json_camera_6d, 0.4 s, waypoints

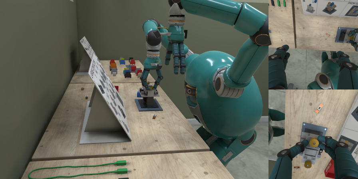R 86 -17 1066, -2 95 33, -92 11 -39, 25, tips 0 -22 146, 12 20 146, -12 21 146. L 146 -91 811, -3 95 32, -14 -32 94, 126, tips 0 75 145, 12 -74 147, -12 -74 147. Base. Camera 443, 3 -95 -32
{"right": {"position": [0.086, -0.017, 1.066], "rotation": [0.402, 0.308, -0.862, -0.915, 0.110, -0.387], "gripper": 0.025, "thumb": [0.000, -0.022, 0.146], "index": [0.012, 0.020, 0.146], "middle": [-0.012, 0.021, 0.146]}, "left": {"position": [0.146, -0.091, 0.811], "rotation": [-0.989, 0.019, -0.147, -0.145, -0.318, 0.937], "gripper": 0.126, "thumb": [0.000, 0.075, 0.145], "index": [0.012, -0.074, 0.147], "middle": [-0.012, -0.074, 0.147]}, "base": [0.000, 0.000, 0.000]}

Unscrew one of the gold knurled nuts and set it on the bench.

{"right": {"position": [0.086, -0.016, 1.064], "rotation": [-0.473, 0.274, -0.838, -0.881, -0.176, 0.439], "gripper": 0.025, "thumb": [0.000, -0.022, 0.146], "index": [0.012, 0.021, 0.147], "middle": [-0.012, 0.021, 0.146]}, "left": {"position": [0.147, -0.091, 0.811], "rotation": [-0.989, 0.018, -0.147, -0.145, -0.318, 0.937], "gripper": 0.126, "thumb": [0.000, 0.075, 0.145], "index": [0.012, -0.074, 0.147], "middle": [-0.012, -0.074, 0.147]}, "base": [0.000, 0.000, 0.000]}
